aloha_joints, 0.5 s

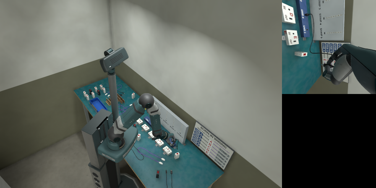R joints -43 33 138 -40 -57, 414 300 244, 62 -11 -78, 9 99 -7, 0, tips 18 34 107, 19 53 110, 7 45 63. Torso joints 819. Base. Camera 623 -701 1617, -35 68 -65, 88 47 1
[-0.746, 0.573, 2.408, -0.690, -0.988, 0.00, 0.018, 0.034, 0.107, 0.019, 0.053, 0.110, 0.007, 0.045, 0.063, 0.819, 0.000, 0.000, 0.000]

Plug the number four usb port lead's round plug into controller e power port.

[-0.721, 0.597, 2.406, -0.812, -0.923, 0.00, 0.019, 0.047, 0.099, 0.023, 0.037, 0.098, 0.007, 0.046, 0.062, 0.819, 0.000, 0.000, 0.000]
